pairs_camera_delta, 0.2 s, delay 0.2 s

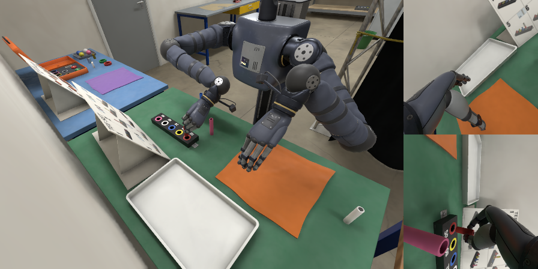R -64 -24 763, -65 44 62, -21 68 -70, 4, tips 16 33 124, 16 59 126, 6 45 63, -10 43 56, -22 42 51. L 159 51 536, 6 73 68, 80 -45 40, 96, tips 15 12 123, 21 -106 124, 4 -106 125, -13 -107 122, -28 -104 102. Base. Camera 1401, -6 -73 -68

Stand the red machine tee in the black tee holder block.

R: position x=+0 y=+2 z=+2 rotation rx=+0.0 ry=+0.0 rz=+0.0 grip=-4 thumb thumb_x=+0 thumb_y=+9 thumb_z=-2 index index_x=+1 index_y=-9 index_z=-3 middle middle_x=+0 middle_y=+0 middle_z=+0 ring ring_x=+0 ring_y=+0 ring_z=+0 little little_x=+1 little_y=+0 little_z=+1 | L: position x=+0 y=+0 z=+0 | base forward=+0 left=+0 turn_left=+0.0
